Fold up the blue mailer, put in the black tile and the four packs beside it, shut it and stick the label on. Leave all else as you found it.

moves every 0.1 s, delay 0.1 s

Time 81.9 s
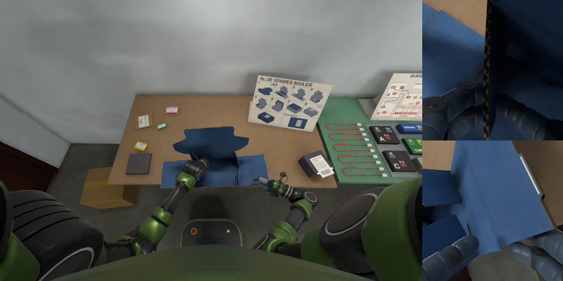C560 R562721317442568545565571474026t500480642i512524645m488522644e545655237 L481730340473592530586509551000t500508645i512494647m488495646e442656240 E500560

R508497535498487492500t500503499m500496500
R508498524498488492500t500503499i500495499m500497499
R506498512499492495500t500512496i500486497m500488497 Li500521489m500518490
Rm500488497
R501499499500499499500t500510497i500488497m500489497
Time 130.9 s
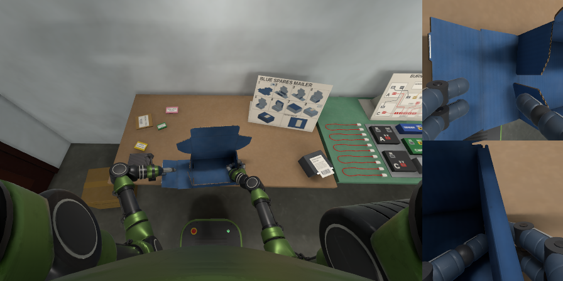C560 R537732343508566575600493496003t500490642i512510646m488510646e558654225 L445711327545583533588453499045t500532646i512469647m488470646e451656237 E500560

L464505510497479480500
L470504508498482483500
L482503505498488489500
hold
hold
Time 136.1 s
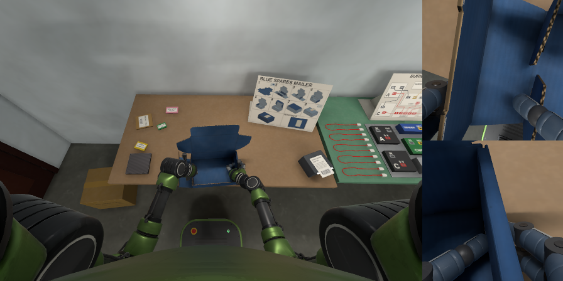C560 R537732343507566575600493496003t500490642i512510646m488510646e558654225 L466714322472595517595525517044t500528645i512468647m488466647e440654228 E500560

L512486500505505489500t500507501i500497500m500498500
L517480500507507485500t500509500i500494500m500497500
L521478501507507483500t500508500i500495500m500497500
L527478504506507481500i500496500
L534479507504506481500
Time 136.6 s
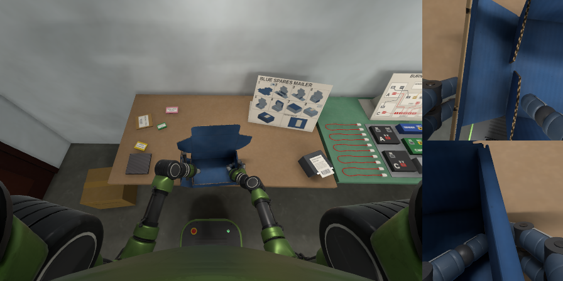C560 R537732343507566575600493497003t500489642i512510646m488510646e557654225 L471708322489596525599508512059t500537646i512462647m488461647e440653223 E500560

L540485511502505482500i500500499
L543493513501504485500t500496500i500504500m500500499
L540505514501504488500t500495500i500505500
L533515514501503491500t500495500i500505500
L518522511501502494500t500499500i500501500m500501500
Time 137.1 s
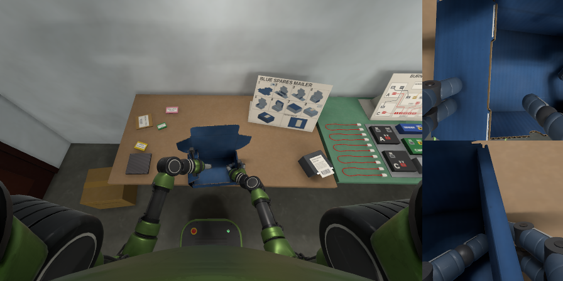C560 R537732343508566575600493496003t500490642i512510646m488510646e558654225 L489703327515595528598483504059t500537646i512464647m488458646e440654227 E500560

L505523508500501496500t500494498i500505499m500506500
L498517504t500492498i500505499m500508500
Lt500492498i500506499m500508500
L500504501t500493499i500506499m500508500
Lt500505502i500498501m500505501
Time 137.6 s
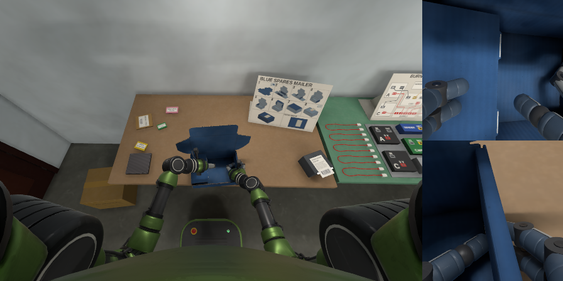C560 R537732343509566575600492495003t500489642i512510646m488510646e558654225 L493710330521594528597477502044t500528644i512470646m488464646e441655231 E500560

Li500497501m500503501
L500501500t500498501i500502501m500503501
L494502499500500501500t500496500m500510500
L487504497500499502500t500492500i500508500m500511500
L484505497500499504500t500488500i500512500m500511500
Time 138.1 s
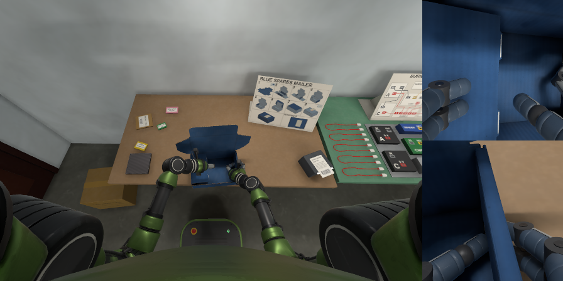C560 R537732343509566575600492495003t500489642i512510646m488510646e558654225 L492711330521594528597477502039t500527645i512472646m488471646e441655231 E500560

L485504498500498508500t500488500i500512500m500510501
L491502499498495516500t500498500i500502500m500500501
L496498500497493524500t500497498i500502499m500501500
L496495501498493525500t500500499i500500499m500498500
L492494500499494520500t500502500i500498500m500496501
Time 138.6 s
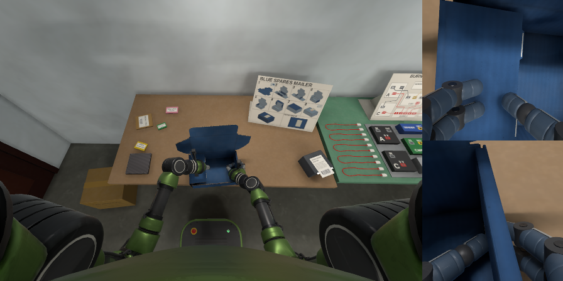C560 R537732343509566575600492495003t500489642i512510646m488510646e558654225 L486712329503596527600495507017t500517645i512482646m488485646e440655231 E500560

L489496500500496511500t500514501i500488501m500486501
L487498499t500507501i500495501m500493501
L487501498500500499500t500514500i500490500m500489500
L488503499500501497500t500508501i500497500m500496500
L490506499500501496500t500517500i500489500m500489500
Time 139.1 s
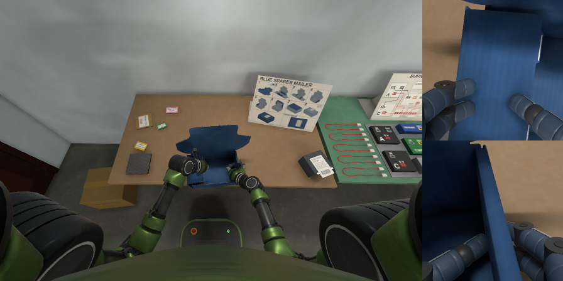C560 R537732343508566575600492495003t500489642i512510646m488510646e558654225 L481710328485595527598512512034t500526645i512475647m488475647e440655232 E500560

L493509501500502495500t500510500i500495500m500495500
L497518504501502495500t500515499i500489500m500489500
L500527509503502495500t500499500i500502500m500502500
L499537517508501497500t500495500m500503500
L496543524513501499500t500487501i500509500m500509500
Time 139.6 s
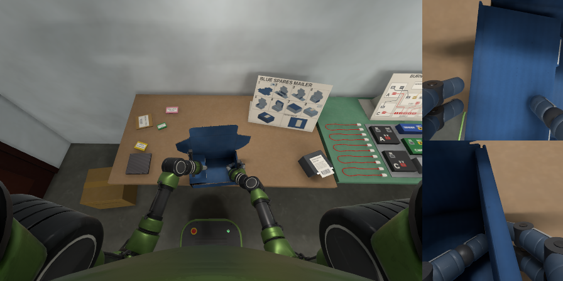C560 R537732343509566575600492495003t500489642i512509646m488510646e558654225 L479715329494596528599504510064t500546645i512464647m488465647e441655230 E500560

L493541524515500501500t500488501i500505500m500505500
L492533521514500502500t500500501i500505500m500505500
L494520513510500502500t500499499i500502499m500502499
Lt500496499i500503499m500503499
Lt500493499i500504499m500503499
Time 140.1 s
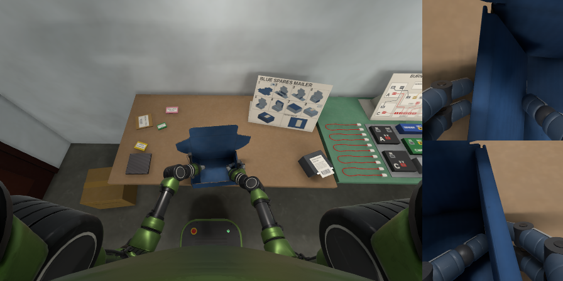C560 R537732343509566575600492495003t500489642i512509646m488510646e558654224 L476730338494589545600501509047t500538646i512473647m488473646e442655232 E500560

Lm500503500
Lt500494499i500503500m500503500
Li500503500m500503500
Lt500494499i500503500m500503500
Lt500493499i500504499m500504499
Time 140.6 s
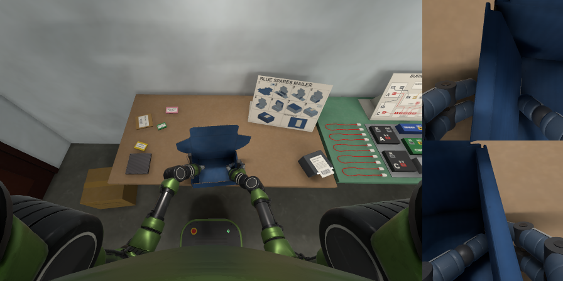C560 R537732343508566575600493496003t500489642i512510646m488510646e558654225 L476731339494588547600502509037t500532645i512478646m488477646e442655232 E500560

Lt500493499i500504499m500504499
Lt500492499i500505499m500505499
Lt500492498i500505499m500505499
L500500500t500499502i500493502m500493502
Lt500500502i500490502m500491502
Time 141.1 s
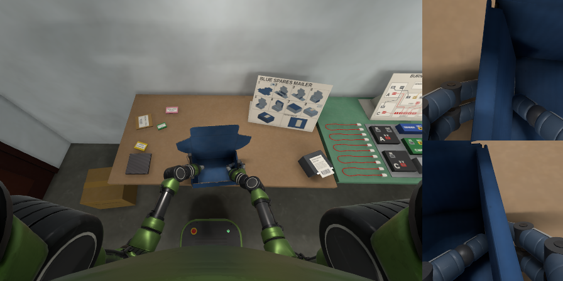C560 R537732343508566575600493496003t500489642i512510646m488510646e558654225 L476731339494588547600502509026t500526644i512483645m488482645e442655232 E500560

Lt500497500i500500501m500500501
L498500501500501498500t500487495i500512497m500512497
L496500501500502496500t500478491i500520494m500520494
L494499501501503493500t500479492i500517494m500516494
L493499500501504492500t500478492i500515495m500514495
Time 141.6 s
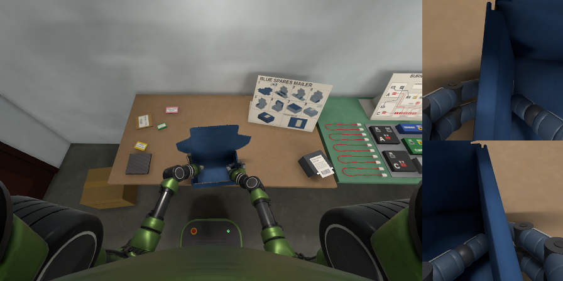C560 R537732343507566575600493496003t500489642i512510646m488510646e558654225 L476731339496588546600500508023t500524644i512484645m488484645e442655232 E500560

L495499500501504492500t500479492
L497499500501503494500t500480492m500512496
Li500511497m500511497
Lt500488496i500512496m500512496
hold
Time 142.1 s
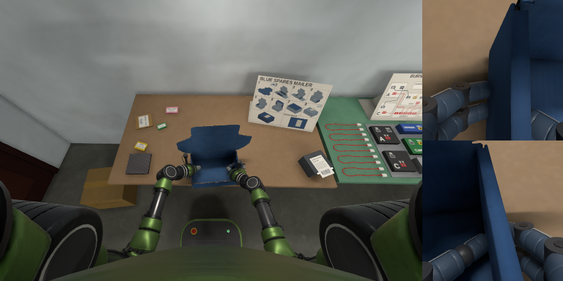C560 R537732343507566575600493497003t500489642i512510646m488510646e558654224 L474730339507588548599490503005t500513641i512491644m488491643e444655231 E500560

Lt500487495i500513495m500513495
Lt500486494i500513495m500513495
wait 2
L501501502506498504500t500487495i500512495m500512495
L502503503513496508500t500490496i500510496m500510496
L503504503518495510500t500492497i500508497m500508497
